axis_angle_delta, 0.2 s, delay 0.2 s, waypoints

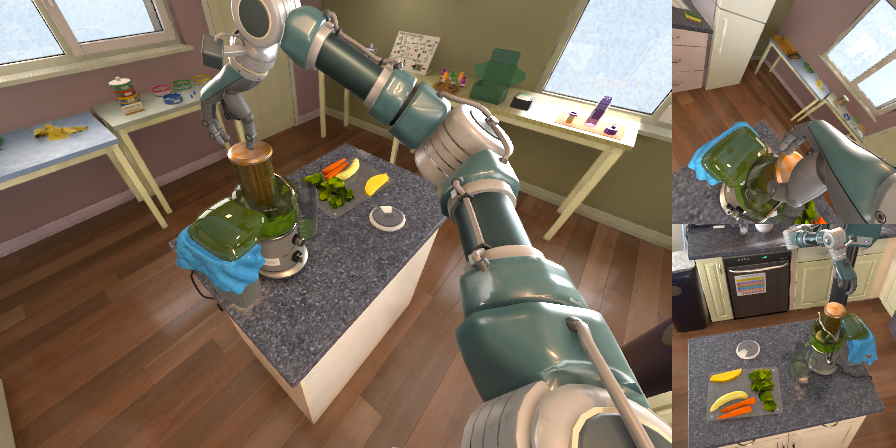R 636 -98 472, 0 -1 -100, 76 65 -1, 47, tips 15 16 124, 24 78 125, 6 78 125, -10 40 66, -22 39 59. Base. Head -28 45. Camera 126 -40 724, 62 -33 -71, -47 -88 0

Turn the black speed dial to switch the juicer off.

position: 0.0 0.0 0.0; rotation: -0.23 0.97 -0.04 0.9; gripper: 4.7; thumb: 0.0 0.0 0.0; index: 0.0 0.1 0.0; middle: 0.0 0.0 0.0; ring: 0.0 0.0 0.1; little: 0.0 0.0 0.0
base: -0.1 -5.4 4.2
